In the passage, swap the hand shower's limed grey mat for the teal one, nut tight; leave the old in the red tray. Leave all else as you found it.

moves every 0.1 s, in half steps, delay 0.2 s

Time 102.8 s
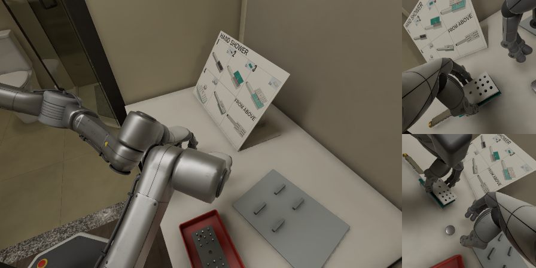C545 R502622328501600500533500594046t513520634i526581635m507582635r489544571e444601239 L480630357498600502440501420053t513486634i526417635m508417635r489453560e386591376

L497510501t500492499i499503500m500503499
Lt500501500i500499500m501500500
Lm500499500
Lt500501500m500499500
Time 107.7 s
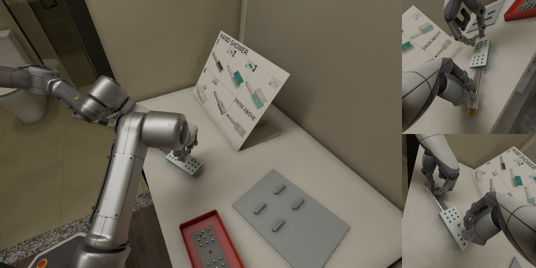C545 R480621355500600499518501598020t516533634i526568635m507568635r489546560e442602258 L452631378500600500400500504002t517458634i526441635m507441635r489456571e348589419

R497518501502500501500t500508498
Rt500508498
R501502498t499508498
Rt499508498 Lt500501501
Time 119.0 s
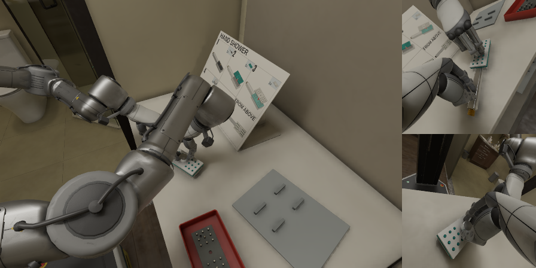C545 R479627357501600499407501536020t515531634i526566635m507568634r489545562e460567279 L452631378500600500400500504002t517459634i526440635m507441635r489456571e348589419

R499500497502594501500t501513497i499495499m500496499r500502499
R499500497503598499500t501514497
R498500499503598499500t501514497i499494499m500495499
R498500499503598499500t501513496i499494498
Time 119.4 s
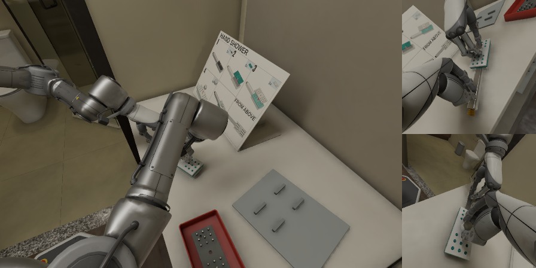C545 R479627357500600498444502583019t515532634i526566635m507568635r489547560e461576259 L452631378500600500400500504002t517459634i526440635m507441635r489456571e348589419

R498500499503598499500t501513496m499494498
R497500501501598498500t500513496
R497500501501598498500t500513496
R497500501502598496500t500513496
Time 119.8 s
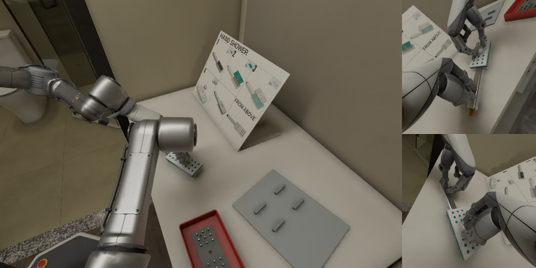C545 R479627357499600499524501597019t516532634i526566635m506568635r489547560e456587248 L452631378500600500400500504002t517459634i526440635m507441635r489456571e348589419

R497500501499598497500t500512497
R499500502499598497500t500512497i499493498
R499500502499598497500t500512497
R497498501497598496500t500512497
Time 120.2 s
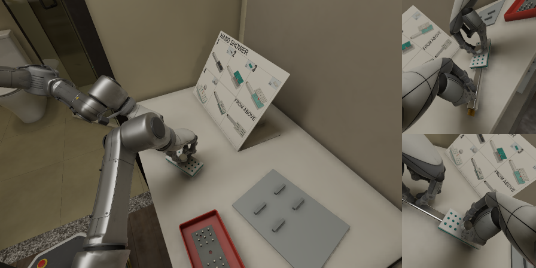C545 R479628357499600500577501563019t516532634i526567635m506568635r489547560e445600256 L452631378500600500400500504002t517459634i526440635m507441635r489456571e348589419

R497498501496584498500t500513496
R497498501496560498500t500511497i498494498
R498498499496536498500t500505499i499497499m500497499
Rt500499500i500499500m500499500
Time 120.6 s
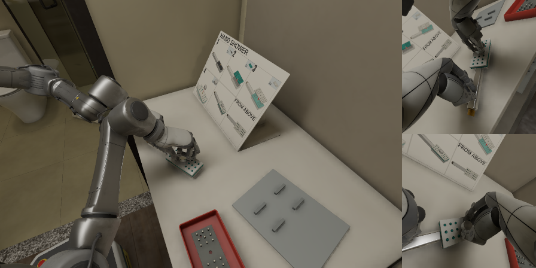C545 R479628357499600501600501508019t516533634i526567635m506568635r489547560e436605272 L452631378500600500400500504002t517459634i526440635m507441635r489456571e348589419

R500498500498506499500i501500500m500501500
Rt500499500
R498500499498480499500t500499500i500501500e514494480
R500500500500448500500t500498500i499502500m500502500 Lt499504501
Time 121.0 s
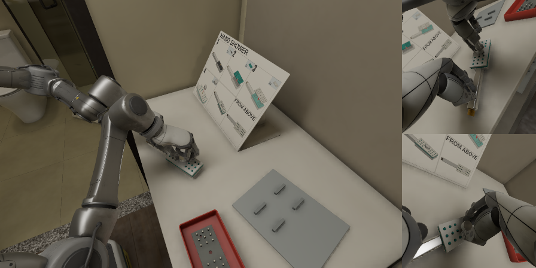C545 R479627357500600500600500500022t515531634i527568636m506570635r489547560e435605274 L452631378500600500400500504002t517459634i526440635m507441635r489456571e348589419

R501500498500422500500t499494500i499507499m500505499r500499502
R501500498499404502500t499492500i499510500m501509500r500498505
R501498498501396503500t499494500m501507500r500497507e555462414
R501498498503394504500r500498507
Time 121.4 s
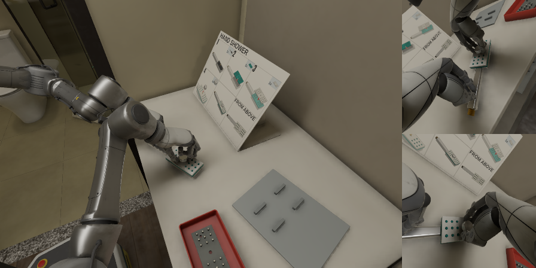C545 R479628357500600498586501551033t514526634i526575635m506575635r489546563e442602261 L452631378501600500400501504002t517458634i526440635m507441635r489456571e348589419

R501498498504394502500i500501500r500499505
R501498498504394502500r500500503
R501496498503394504500r500500502
R503496499503396504500
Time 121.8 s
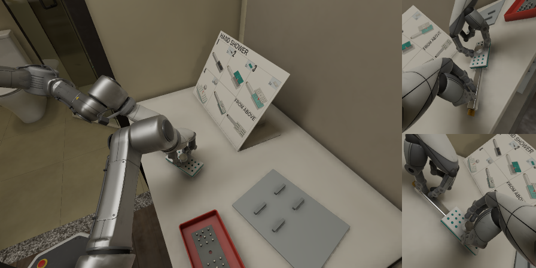C545 R478628357501600498523501597040t514523634i526579635m507579635r489544570e455589248 L452631378500600500400500503002t517459634i526440635m507441635r489456571e348589419

R503496499501396503500e533436550
R502494501501396503500
R499494502500394504500
R499496502498394504500i500499500
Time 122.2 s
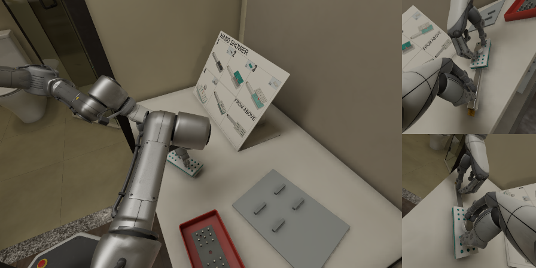C545 R479628356501600500439501579040t514523634i526579635m507579635r489544571e462575256 L452631378500600500400500504002t517459634i526440635m507441635r489456571e348589419

R496496503499404502500t501504500i500496500m500497500
R497496501499418502500t501507500i500492500m500493500
R498496499499446502500t502510500i500490500m500490500
R498496499497476501500t501508500i500495500m500496500
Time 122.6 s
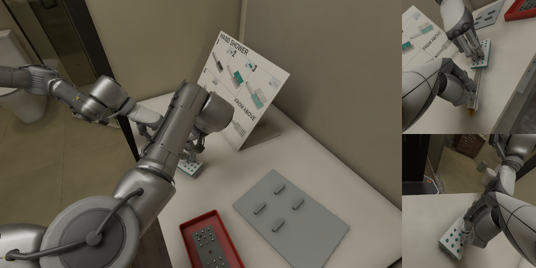C545 R479628357500600501405500530033t515526634i526575636m507576635r489544571e461566278 L452631378500600500400500504002t517459634i526440635m507441635r489456571e348589419

R498498499t500499500i500495500m500496500
Rt500501500i500499500m500499500
Rt500507498i499496499m500497499r500500498
R498500499500514500500t501513497i499495498m500496498r500500497
